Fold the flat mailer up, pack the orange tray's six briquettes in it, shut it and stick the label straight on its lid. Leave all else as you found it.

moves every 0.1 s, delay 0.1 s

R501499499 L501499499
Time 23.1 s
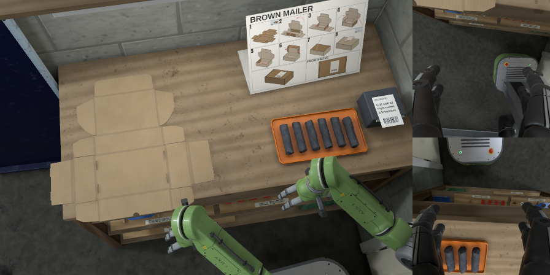C569 R573822328500600500403500475126t518426647i518574647m482574647r482426647e633774281 L488816294500600500597500525126t518574647i518426647m482426647r482574647e547773249

Lt500502499i500498499m500498499r500502499
Lt500510495i500490495m500490495r500510495
Lt500519488i500480489m500480489r500520489
Lt500523483i500475484m500475484r500525484
Lt500518485i500480486m500480486r500520486
hold
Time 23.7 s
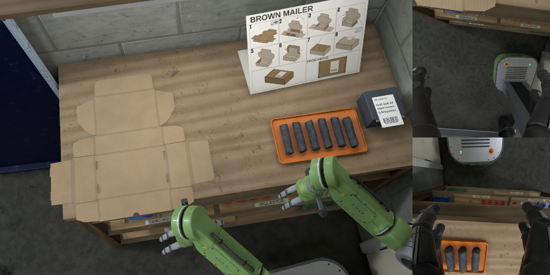C569 R574822328500600500403500475126t518426647i518574647m482574647r482426647e633774281 L488816294500600500597500525126t518595633i518406635m482406635r482594635e547773249

hold
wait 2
Rt500498499i500503499m500503499r500497499
Rt500490495i500510495m500510495r500490495
Rt500481488i500520489m500520489r500480489
Rt500476483i500524484m500524484r500476484
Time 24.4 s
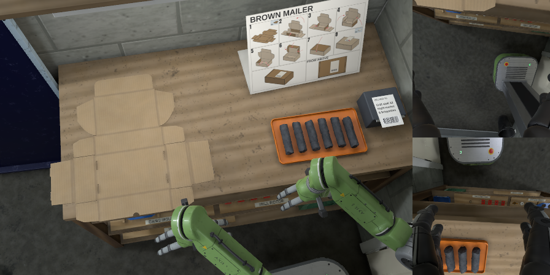C569 R574822328500600500403500475126t518421644i518579645m482579645r482421645e633774281 L488816294500600500597500525126t518601627i518398629m482398629r482602629e547773249

Rt500481485i500520486m500520486r500480486
Rt500490491
hold
Ri500502498m500502498r500498498
hold
B500502500
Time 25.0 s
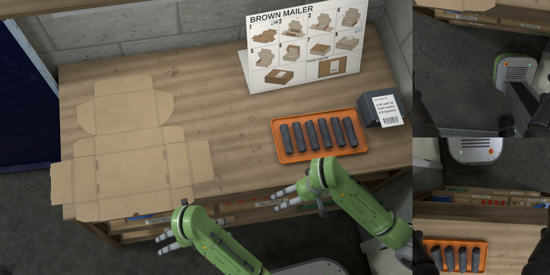C569 R574822328500600500403500475126t518399627i518602629m482602629r482398629e633774281 L488816294500600500597500525126t518601627i518398629m482398629r482602629e547773249

B500506499
B499512499
R499500499 B499518498
B499524498
B498530498
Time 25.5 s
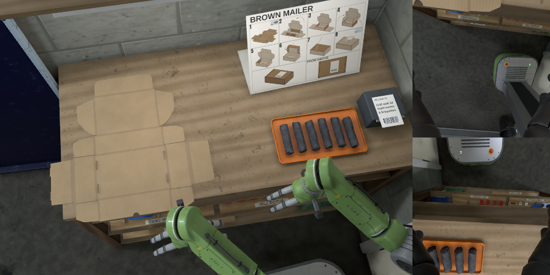C569 R568822326500600500403500476126t518399627i518601629m482601629r482398629e627774279 L482815293500600500597500524126t518601627i518398629m482398629r482602629e541773247

B498535497
B498541496
B498545496
B497550496
B497554495
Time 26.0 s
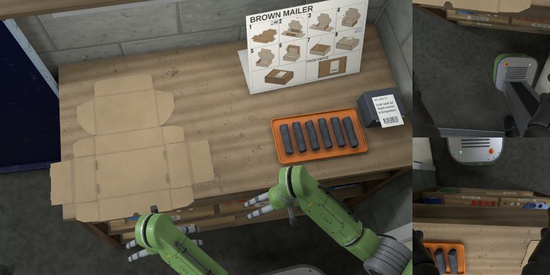C569 R551822321500600500403500477126t518399627i518601629m482601629r482399629e612774274 L465815289500600500597500523126t518601627i518398629m482398629r482602629e525773243

B497558495
B496561495
B496563495
B497565494
B497567494
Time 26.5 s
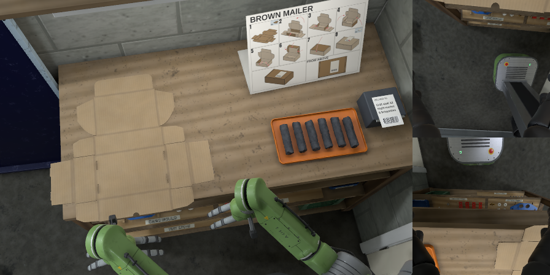C569 R523822312500600500402500479126t518399627i518601629m482601629r482399629e584774265 L436816282500600500598500521126t518601627i518398629m482398629r482602629e497773236

B497568494
B496568494
B496568494
B496567494
B497566494
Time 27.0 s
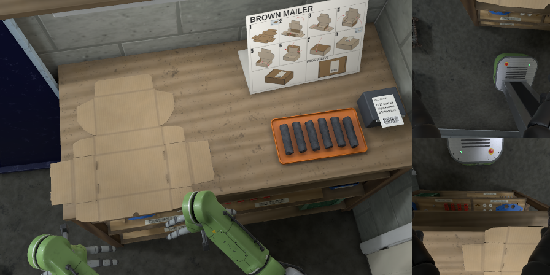C569 R491822304500600500402500481126t518399627i518601629m482601629r482399629e551774255 L404816276500600500598500519126t518601627i518398629m482398629r482602629e463773228

B497564494
B497562494
B497558495
B497555495
B497551496
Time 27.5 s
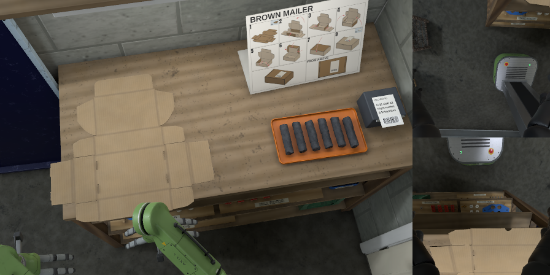C569 R461822297500600500401500483126t518399627i518601629m482601629r482399629e520774247 L374816270500600500598500517126t518601627i518398629m482398629r482602629e432773221

B497547496
B497542496
B498536497
B499531497
B499526498
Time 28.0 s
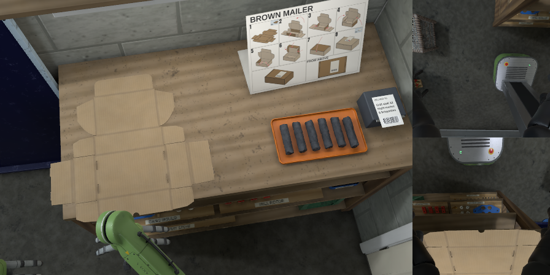C569 R441822292500600500401500484126t518399627i518601629m482601629r482399629e498774241 L353816267500600500599500516126t518601627i518398629m482398629r482602629e410773217

B499520498
B499513499
B499507499
hold
hold
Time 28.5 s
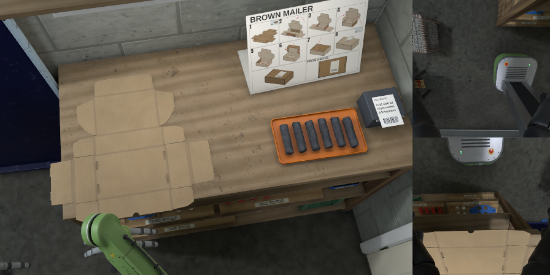C569 R434822291500600500401500485126t518399627i518601629m482601629r482399629e490774239 L346816266500600500599500515126t518601627i518398629m482398629r482602629e401773215

hold
hold
hold
L498498504500507502500
L496495510499515505500
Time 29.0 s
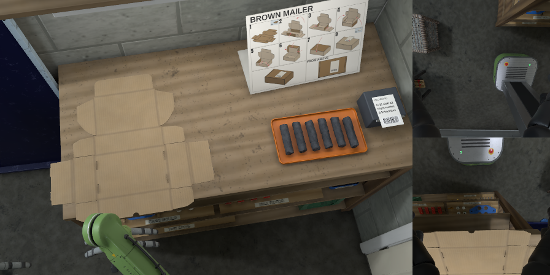C569 R435822291500600500401500485126t518399627i518601629m482601629r482399629e489774239 L346816266500600500599500515126t518601627i518398629m482398629r482602629e401773215

L493492518499525509500
L491491524499532511500
L491490530499537513500
L491489533498538513500
L493487536498538513500
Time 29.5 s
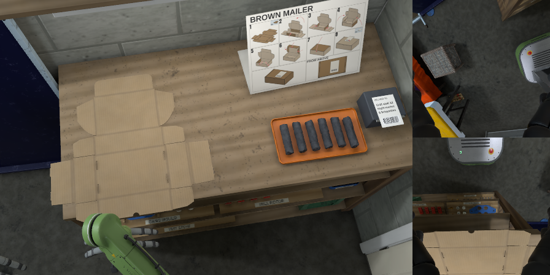C569 R435822291500600500401500485126t518399627i518601629m482601629r482399629e489774239 L341812278483598502592517464126t518601627i518398629m482398629r482602629e398777220

L494486539499538513500
L497485542499539514500
L500484544499539514500
L504484546499539513500
L507484548499539513500
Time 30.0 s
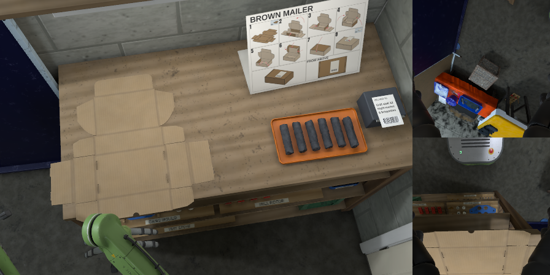C569 R434822291500600500401500485126t518399627i518601629m482601629r482399629e490774239 L338804302465592518535531412126t518601627i518398629m482398629r482602629e394781231

L511484549499538513500
L515483549499538514500
L519484548499539513500
L522484548499539513500
L525485547499539513500
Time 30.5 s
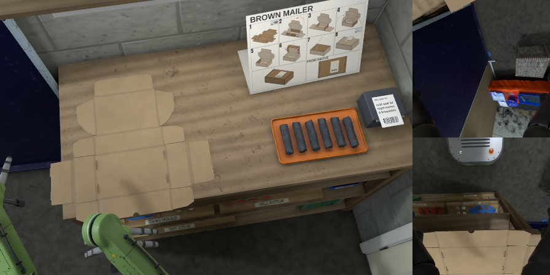C569 R434822291500600500401500485126t518399627i518601629m482601629r482399629e490774239 L344797326464586538471528409126t518601627i518398629m482398629r482602629e394781240

L529486546499539513500
L532487544499539513500
L535488541499538512500
L536489537499537512500
L536490533499536511500
